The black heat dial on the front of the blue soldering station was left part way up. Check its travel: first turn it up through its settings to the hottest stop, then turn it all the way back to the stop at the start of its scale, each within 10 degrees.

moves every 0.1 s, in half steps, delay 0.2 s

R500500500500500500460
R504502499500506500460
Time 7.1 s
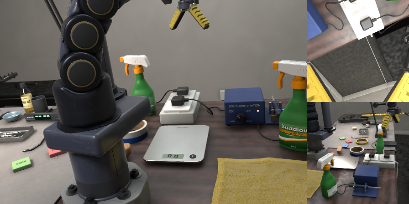C520 R524527482501600501431500572088e509469437

R513506497500516500460
R524512496500532498466
R532516494500546498500
R540520489502556499500
R546526483505566497500
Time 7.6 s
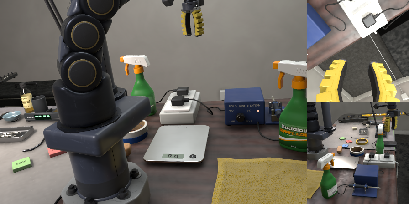C520 R528529481501600501444500583031e510469437

R547528479507570496500
R543528478507572496500
R543528476512572495500
R538530470514570493500
R535530467518568492500
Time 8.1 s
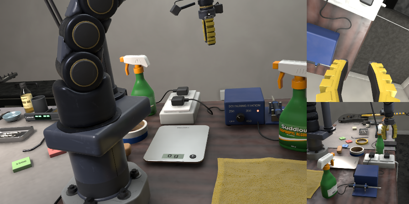C520 R540536476505600505504495600030e513469436

R533528465522568493500
R531530460526566494500
R525532457531564493500
R522530454533564492500
R517532447532564494500
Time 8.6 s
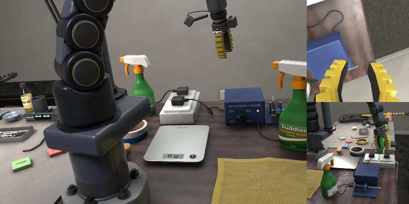C520 R549544466518597519561474575030e511467432

R511536439531564499500
R505540429528566505500
R493544420516566510500
R479546410501566519500
R472540413493556521500
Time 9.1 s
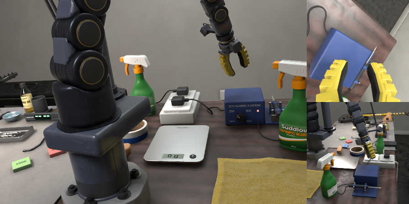C520 R552554449534590529590460516030e515467422

R466536421490544516500
R465526442492530508500
R469518459496516501500
R481510479499506498500
R491506494
